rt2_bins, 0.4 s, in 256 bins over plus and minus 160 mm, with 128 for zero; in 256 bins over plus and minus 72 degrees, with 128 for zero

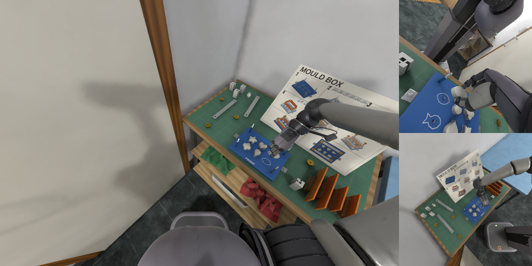R 364 -301 875, -1 0 -100, -53 85 1, 12, tips 14 23 104, 14 56 105, 5 38 52, -8 36 47. Base. Head 0 54. Camera 123 -2 1349, 58 0 -81, 0 -100 0

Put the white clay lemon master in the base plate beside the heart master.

0 128 128 102 128 128 128 255 128 128 128 128 128 128 128 128 128 128 128 128 128 128 128 128 128
